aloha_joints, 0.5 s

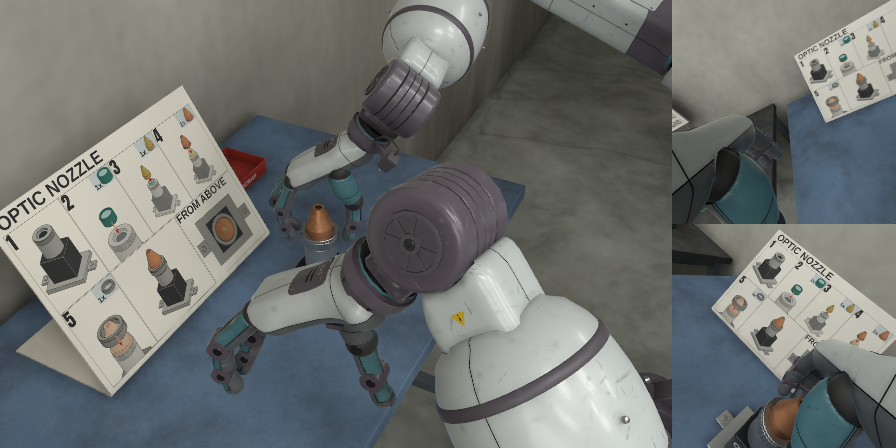R joints 147 25 -104 111 68 -75 88, 736 67 934, 0 0 -100, 100 5 0, 67, tips 21 14 153, 33 102 155, 9 102 154. L joints 84 73 -6 114 76 -101 25, 626 496 1097, 0 0 -100, -100 0 0, 119, tips 21 14 152, 30 -130 154, 6 -130 154. Torso joints 275. Base. Camera 465 975 1674, 21 -76 -61, -97 -24 -3
[1.462, 1.273, -0.099, 1.983, 1.334, -1.766, 0.431, 1.00, 0.021, 0.014, 0.152, 0.030, -0.130, 0.154, 0.006, -0.130, 0.154, 2.560, 0.443, -1.812, 1.931, 1.183, -1.307, 1.528, 0.57, 0.021, 0.014, 0.153, 0.033, 0.102, 0.155, 0.009, 0.102, 0.154, 0.275, 0.000, 0.000, 0.000]

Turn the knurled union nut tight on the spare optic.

[1.462, 1.273, -0.099, 1.983, 1.334, -1.766, 0.432, 1.00, 0.021, 0.013, 0.152, 0.030, -0.130, 0.154, 0.006, -0.130, 0.154, 2.557, 0.443, -1.809, 1.930, 1.186, -1.309, 1.537, 0.30, 0.023, 0.034, 0.151, 0.033, 0.088, 0.153, 0.009, 0.088, 0.153, 0.275, 0.000, 0.000, 0.000]
